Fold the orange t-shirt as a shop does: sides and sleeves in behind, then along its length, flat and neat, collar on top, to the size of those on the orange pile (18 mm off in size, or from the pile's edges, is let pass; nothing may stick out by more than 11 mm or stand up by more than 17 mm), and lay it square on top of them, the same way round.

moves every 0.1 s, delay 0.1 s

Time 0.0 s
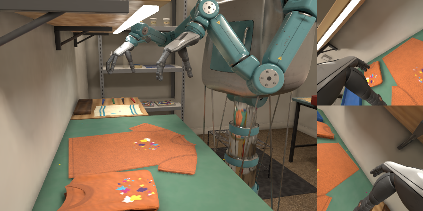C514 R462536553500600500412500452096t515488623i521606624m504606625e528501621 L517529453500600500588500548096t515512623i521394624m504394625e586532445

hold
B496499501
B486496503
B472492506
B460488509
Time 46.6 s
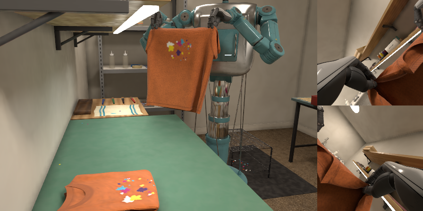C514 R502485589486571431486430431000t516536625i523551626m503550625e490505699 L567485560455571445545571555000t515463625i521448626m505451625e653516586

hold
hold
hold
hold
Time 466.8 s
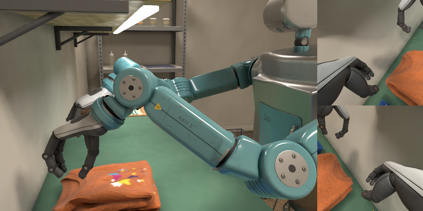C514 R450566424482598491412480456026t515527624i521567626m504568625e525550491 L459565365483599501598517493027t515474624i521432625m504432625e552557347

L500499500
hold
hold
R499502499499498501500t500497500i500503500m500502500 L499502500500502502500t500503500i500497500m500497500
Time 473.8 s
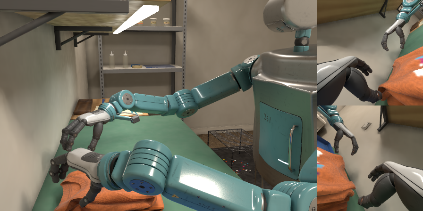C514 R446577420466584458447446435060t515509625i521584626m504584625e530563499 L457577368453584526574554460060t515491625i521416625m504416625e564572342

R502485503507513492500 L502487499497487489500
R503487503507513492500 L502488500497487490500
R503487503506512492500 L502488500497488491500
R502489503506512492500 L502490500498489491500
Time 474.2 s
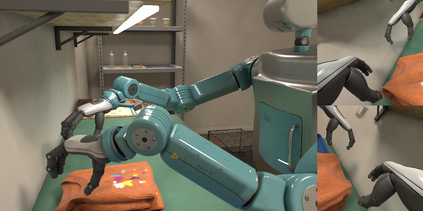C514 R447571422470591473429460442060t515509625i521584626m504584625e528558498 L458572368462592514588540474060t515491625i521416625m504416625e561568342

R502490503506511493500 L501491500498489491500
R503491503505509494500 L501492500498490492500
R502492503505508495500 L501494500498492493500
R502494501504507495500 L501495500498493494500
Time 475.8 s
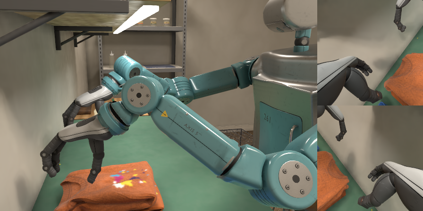C514 R450565425481598491412479458060t515509625i521584626m504584625e525550491 L459568366476597501597524494060t515491625i521416625m504416625e555561346

L494509496500502506500
L494510496500502507500
L494511497501503507500
L495512497501503507500
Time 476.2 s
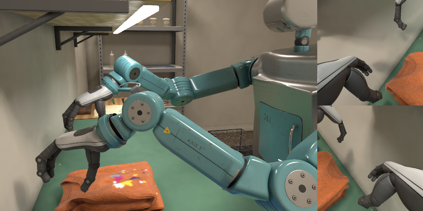C514 R450565425481598491412479458060t515509625i521584626m504584625e525550491 L456571365468595503594532491060t515491625i521416625m504416625e557565345

L496513497501503507500
L497513498501503508500
L498513498500502508500
L499514499500501505500
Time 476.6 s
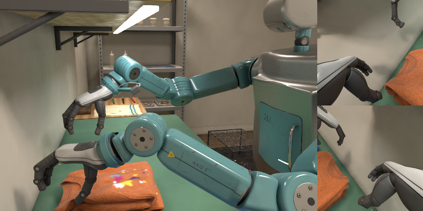C514 R450565425481598491412479458060t515509625i521584626m504584625e525550491 L454577364458590506590543487060t515491625i521416625m504416625e561570344

L499514500
L499513500
L500513501
L500514500
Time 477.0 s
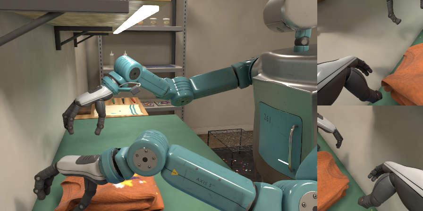C514 R450565425481598491412479458060t515509625i521584626m504584625e525550491 L453582364454589507587547487060t515491625i521416625m504416625e564573345

L500514500
L499512500
L499511500
L500511500
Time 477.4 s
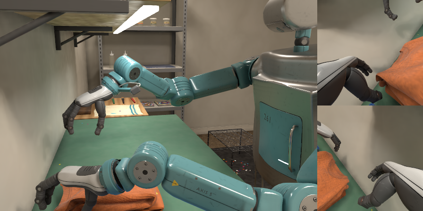C514 R450565425481598491412479458060t515509625i521584626m504584625e525550491 L453588364454589507588546487060t515491625i521416625m504416625e565575345

L500510500
L500508500
L500507501
hold
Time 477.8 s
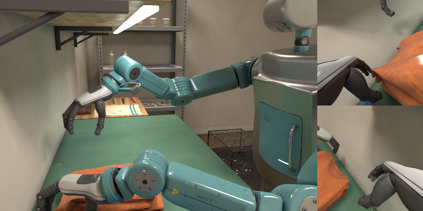C514 R450565425481598491412479458060t515509625i521584626m504584625e525550491 L453592364454589507588546487060t515491625i521416625m504416625e565576346

L499501502
L499500503
L499500503
L499500503
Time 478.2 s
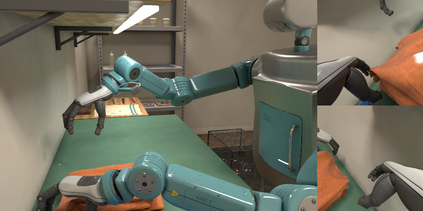C514 R450565425481598491412479458060t515509625i521584626m504584625e525550491 L453593365454589507588546487060t515491625i521416625m504416625e565577347

L499500504
L499500505
L499500505t501500500
L499500504
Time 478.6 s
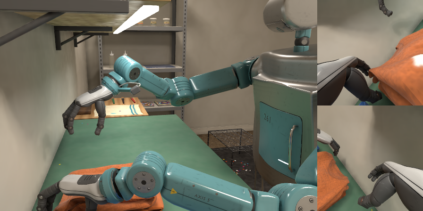C514 R450565425481598491412479458060t515509625i521584626m504584625e525550491 L452593366454589507588546487060t514490624i521416625m504416625e565577348

L499500504
L499500504
L499500504t502501500
L499500504
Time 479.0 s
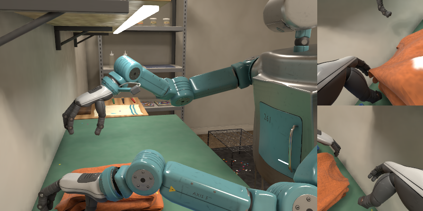C514 R450565425481598491412479458060t515509625i521584626m504584625e525550491 L452593368454589507588546487060t514490624i521416625m504416625e564577349

L499500504
L499500503
L500500502t502500500
L500500501
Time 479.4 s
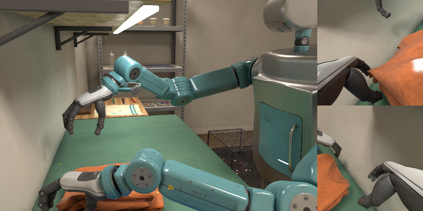C514 R450565425481598491412479458060t515509625i521584626m504584625e525550491 L451593369454589507588546487060t515491624i521416625m504416625e564577350

hold
hold
R501501499 L500500499
R501502497500500501500 L500500497
R502503495 L501500495
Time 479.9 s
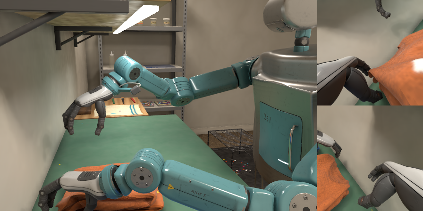C514 R450565425481598491412479458060t515509625i521584626m504584625e525550491 L451593369454589507588546487060t516491624i521416625m504416625e564577350

R502502495499500502500 L501499495t499500500
R502502495498500502500 L501498496
R502504495499500502500 L500497496
R503505495499500503500 L500497496
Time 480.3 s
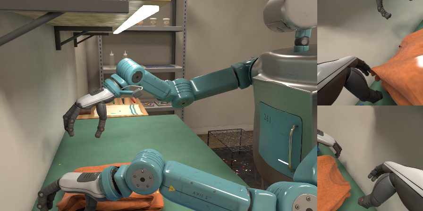C514 R450566423478597489412476459060t515509625i521584626m504584625e525551491 L452593367454589507588546487060t516491624i521416625m504416625e564576349

R503504494499500503500 L500497497
R503504494498500503500 L501492499
R503505493498500503500 L501487499
R503506494499500503500 L501482499
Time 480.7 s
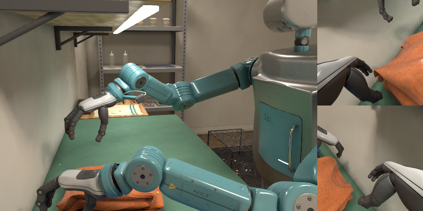C514 R452568420474596487413471459060t515509625i521584626m504584625e526554491 L452590367454589507587547487060t515491624i521416625m504416625e564576348

R503506494499500503500 L501479500
R503507494498500503500 L501478501
R503507495498500503500 L502480502500501500500
R503507495498500504500e502506503 L503486504500503500500
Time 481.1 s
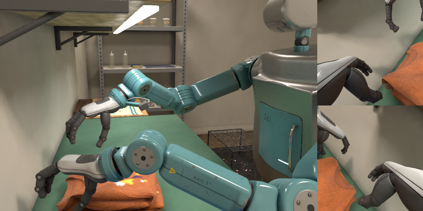C514 R453571417469594486415466460060t515509625i521584626m504584625e527557491 L452581367454589507587547487060t515491624i521416625m504416625e563573347

R503507495498500504500 L504490508500506500500
R502507495498500503500 L506493516500508500500
R502508495499500503500 L508494523500509500500
R503508495499500503500 L509495527500509500500
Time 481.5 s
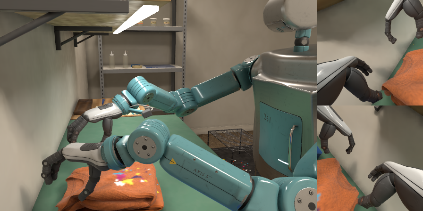C514 R453574415465592483417461461060t515509625i521584626m504584625e529560491 L455577372455589511586546479060t515491624i521416625m504416625e562572345

R503508495499500502500 L509496529501509500500
R502508496499500501500 L509497528501509500500e499500501
R501509496 L508498524500508500500
R501508496 L507499519500505500500
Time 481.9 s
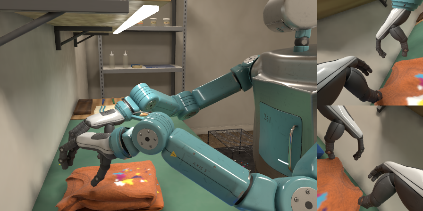C514 R454577413462591482418458462060t515509625i521584626m504584625e530563491 L459575384456588517582547468060t515491624i521416625m504416625e562572346

R501508497 L505502515500503499500
R501508497 L504505512
R501508497 L504507510
R502508497 L504509508
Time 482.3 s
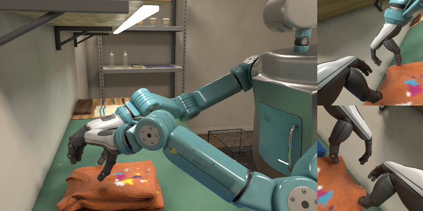C514 R455581411462591482418458461060t515509625i521584626m504584625e531565490 L461577390458589518581546464060t515491624i521416625m504416625e562573348

R501508498 L503510507
R501507499 L502510506
R501506499 L502510504
R501506498 L502509503
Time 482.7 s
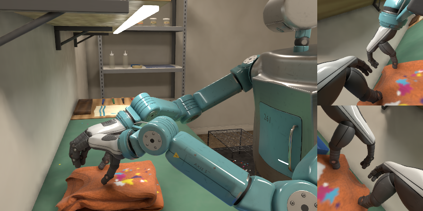C514 R455584411462591482418458462060t515509625i521584626m504584625e532567489 L462581393458589518581546464060t515491624i521416625m504416625e563576349

R500505499 L502508502
R500503500 L501505500
L501502497
L501500495
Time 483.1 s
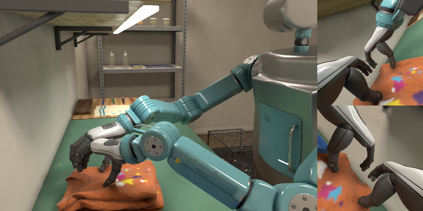C514 R455586410462591482418458462060t515509625i521584626m504584625e532568489 L463584393458589518581546464060t515491624i521416625m504416625e565578350

L501500494
R499500501 L501501493
L501501493
R500500501 L501501493
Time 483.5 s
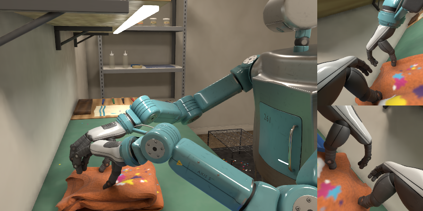C514 R455586410462591482418458461060t515509625i521584626m504584625e532568489 L463584391458589519581546464060t515491624i521416625m504416625e565578348

R500500501 L501500492
R500501502 L501500492
L501501492
L501501491
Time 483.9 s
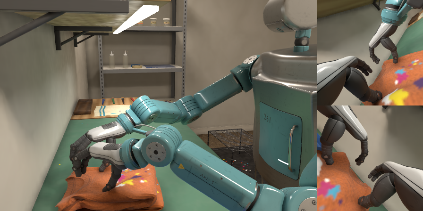C514 R455586411462591482418458462060t515509625i521584626m504584625e532568489 L464584387458589518581546464060t515491624i521416625m504416625e566577346

R499500501 L501500491
L501500492
L501501493
R500500501 L501501493
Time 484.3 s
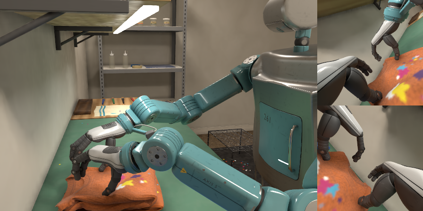C514 R455586411462591482418458461060t515509625i521584626m504584625e532568490 L464584384458589518581546464060t515491624i521416625m504416625e567577344

R500501501 L501500492
R500501501 L501500493
L501500494
L501501495t499500500
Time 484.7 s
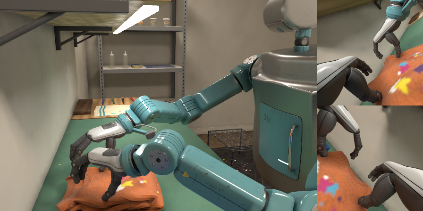C514 R455586412462591482418458462060t515509625i521584626m504584625e533568490 L465584381458589518581546464060t515491624i521416625m504416625e568577342

R500500501t499499499 L501501496
hold
L500500499
hold
hold
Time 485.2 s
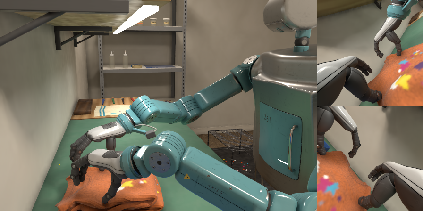C514 R455586412462591482418458462060t515509624i521584626m504584625e533568490 L465584379458589518581546464060t515490624i521416625m504416625e569577341

hold
Rt500500501
hold
Lt500501500
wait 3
L499496500
L499492501
L498490501
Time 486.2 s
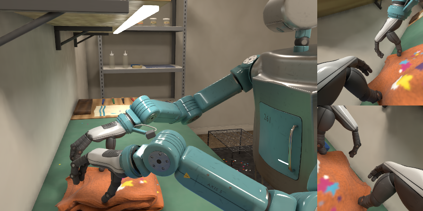C514 R455586412462591482418458462060t515509625i521584626m504584625e533568490 L465583379458589518581546464060t515491624i521416625m504416625e569577341

L496489502
L493490505
L489490508
L482492512
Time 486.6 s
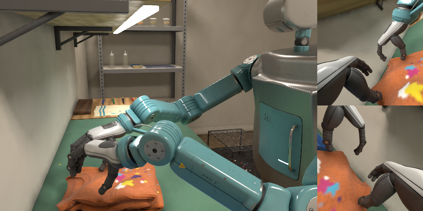C514 R455586412462591482418458461060t515509625i521584626m504584625e533568490 L463579381458589518581546464060t515491624i521416625m504416625e566574342

L477494515
Rt499499499 L477499515
L481505512
L486509507500500501500
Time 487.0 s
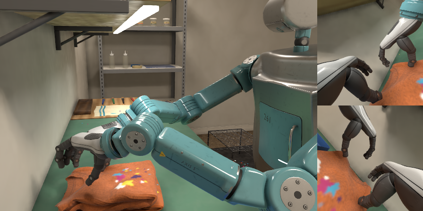C514 R455586412462591482418458462060t515509624i521584626m504584625e533568490 L454578387458589518581546464060t515491624i521416625m504416625e559569349

L491510503
L496510501
L498508500
Rt500500501 L500507500
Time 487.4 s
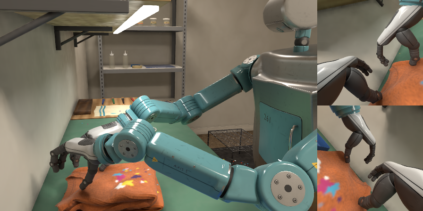C514 R455586412462591482418458461060t515509624i521584626m504584625e533568490 L450582388457589519581546464060t515491624i521416625m504416625e557568352

L500506500
L500506499
L500504499
L500502498
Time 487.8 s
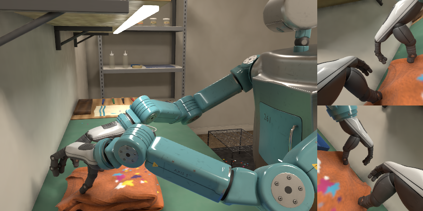C514 R455586412462591482418458461060t515509625i521584626m504584625e533568490 L450584388457588519581547464060t515491624i521416625m504416625e557569352

L500501497
L500500496
L500500495
L500500494
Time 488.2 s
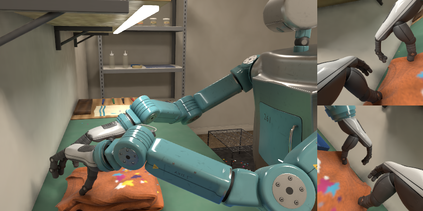C514 R455586412462591482418458461060t515509625i521584626m504584625e533568490 L450584387457588519581547464060t515491624i521416625m504416625e557569352

L500500493
L500500493
L500500493
Rt500500499 L500500493
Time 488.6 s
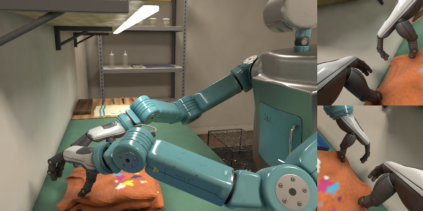C514 R455586412462591482418458462060t515509625i521584626m504584625e533568490 L450584384457589519581547464060t515491624i521416625m504416625e558569351

L500500493t500499500
L500500493
Rt500499500 L500501493
L500501493
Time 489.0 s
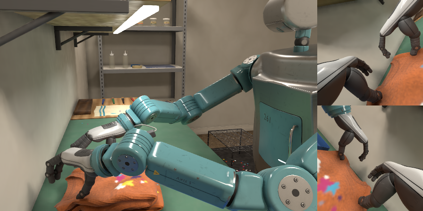C514 R455586412462591482418458462059t515510624i521584626m504584625e533568490 L450584381457588519581547464059t516490624i521416625m504416625e558569349

L500501493t499501500
L500500494
L500500495
L500500496
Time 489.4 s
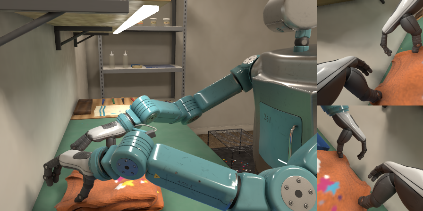C514 R455586412462591482418458462060t515509624i521584626m504584625e533568490 L450584378457588519581547464059t516490624i521416625m504416625e558568348

L500501496
Lt499502500
hold
Rt499499501
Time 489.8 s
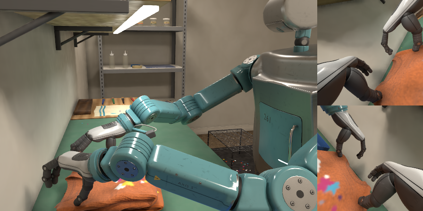C514 R455586412462591482418458462060t515509624i521584626m504584625e533568490 L450585377457589519581547464060t515491625i521416625m504416625e558568347

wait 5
Rt499499499 Lt498501499
hold
hold
hold
Lt500501500
hold
R500499500 L500499500
R500498500 L500497500t501501501
R500496500 L500495500
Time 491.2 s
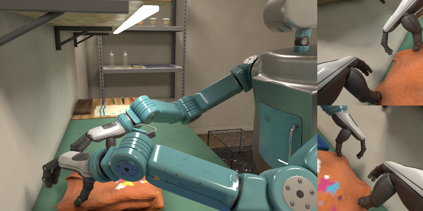C514 R455586412462591482418458462060t515509624i521584626m504584625e532568490 L450585377457589519581547464061t514491624i521416625m504416625e558568347

R500494500t500500501 L500494500t501500501
R500493500t500501500 L500493500t500499500
R500492500 L500492500t500499500
R500491500501500499500 L500491500500499499500
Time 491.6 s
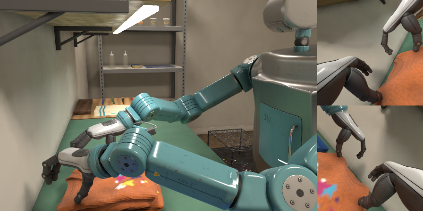C514 R455584412462591482418458461061t515509625i521584626m504584625e532567490 L450582377457589519581546464061t515492625i521416625m504416625e558568347

R499490500501500498500 L500490500500497497500
R498489501501500497500 L501489499499494496500
R498488503502500496500 L502489498498492494500
R497487506503500495500 L504489496498491494500
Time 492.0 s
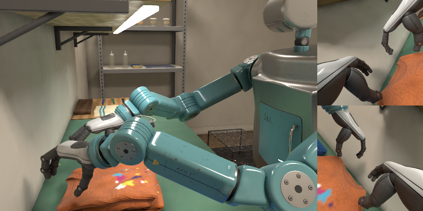C514 R455579412464592483417461461059t515510624i521584626m504584625e530564489 L450578377460590516584543468060t515491625i521416625m504416625e557566347

R496487508503500495500 L505488495499491494500
R495487509502500495500 L507489493499492493500
R495487511502500495500 L508489492498492493500
R494487512502500496500e494484505 L509489491498492494500
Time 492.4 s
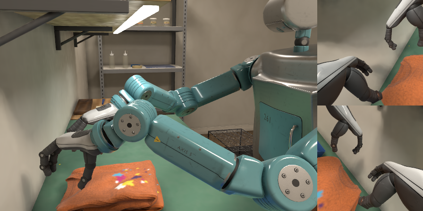C514 R454574415471595486414468460059t515510624i521584626m504584625e528559489 L453573374467594509591534478060t515491625i521416625m504416625e555563347

R494488512502500496500 L509490491499492494500
R494489512502500496500 L509490491499493495500
R494489512502500496500 L509491491499494495500
R495490512502500497500 L508492492499495495500
